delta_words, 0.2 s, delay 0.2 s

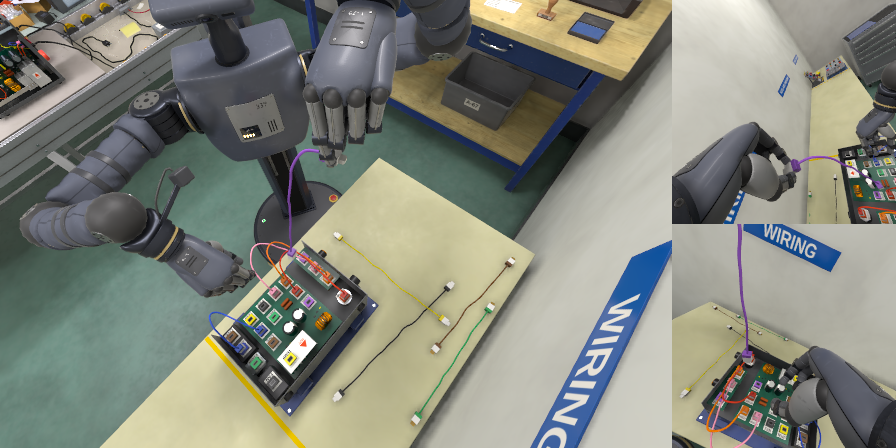R -223 552 182, 18 96 21, 75 0 -66, 11, tips 15 28 125, 15 65 125, 6 43 74, -10 40 66, -21 39 59. L -25 277 226, -7 96 -28, 29 29 91, 5, tips 15 -32 124, 16 -58 126, 6 -45 62, -10 -43 56, -22 -42 51. Base. Camera 862, -7 90 43, 100 8 0

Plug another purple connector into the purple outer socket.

R right 0 open 1t500499500i500500500m500500499r500500500l500500500 L left 45 up 3 away 12 tipnear 1 cw 3 tipleft 1 close 5t501488497i501511496m500500500r500500500l500500500 B500500500
